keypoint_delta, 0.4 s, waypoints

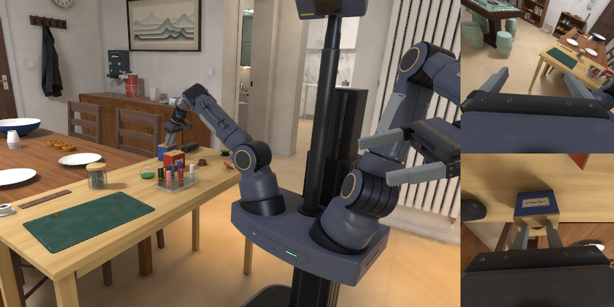R -311 394 1490, -36 92 18, -43 0 -90, 34. L 249 134 450, -95 31 10, 5 -18 98, 110. Base. Camera 495, 1 29 96, 100 -4 0

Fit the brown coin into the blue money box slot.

R500500500502500504498500495 L500500500500500500500500500
